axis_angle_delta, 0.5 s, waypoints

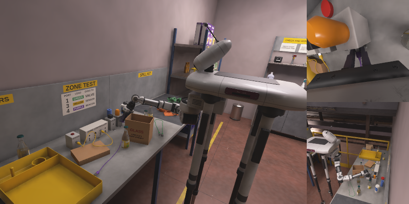R 813 -49 917, 30 38 -87, -4 -91 -41, 18. Base. Camera -13 1025 1562, 43 -85 -32, -88 -48 9

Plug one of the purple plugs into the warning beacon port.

position: 0.6 0.0 -0.2; rotation: -0.49 0.45 0.74 0.2; gripper: 0.0
base: 0.0 0.0 0.0
